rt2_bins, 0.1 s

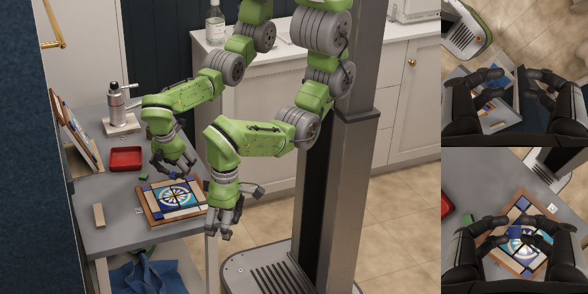R 410 20 68, -21 -20 -96, -67 74 -1, 14, tips 18 -15 131, 18 15 130, -18 17 131, -18 -17 131. L 397 380 138, 0 -1 -100, 63 78 -1, 30, tips 18 23 130, 18 -23 130, -18 -23 131, -18 23 130. Base. Camera 771 1377 1049, -29 -79 -54, -94 35 -1

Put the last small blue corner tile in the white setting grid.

0 122 143 125 128 128 160 227 128 128 128 128 128 128 128 128 128 128 129 127 128 128 128 128 128 128 195 128 128 128 128 128 128 128 128 128 128 128 128 128 128 128
